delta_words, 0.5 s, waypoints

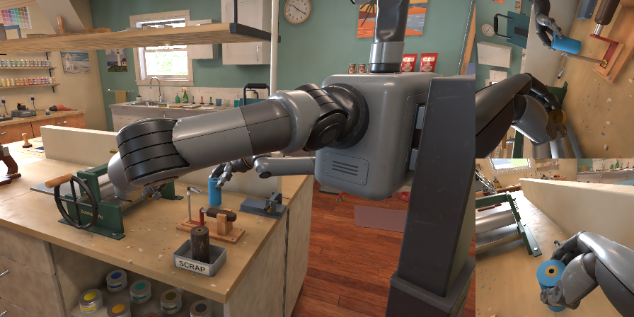R -92 429 1077, -63 73 -26, -38 0 92, 43, tips 16 15 124, 26 74 125, 6 74 125, -13 41 59. L -287 387 883, -48 79 38, -51 11 -86, 23, tips 17 -25 124, 25 -65 125, 6 -65 124, -14 -43 56. Base. Camera 529, 0 29 96, 100 1 0

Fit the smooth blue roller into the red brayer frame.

R left 5 up 107 near 9 tipaway 0 close 14t502518497i499492499m500491498r500501497 L up 1 near 1 tipaway 0 close 15t503482495i499511496m500507498r500500500 B500500500
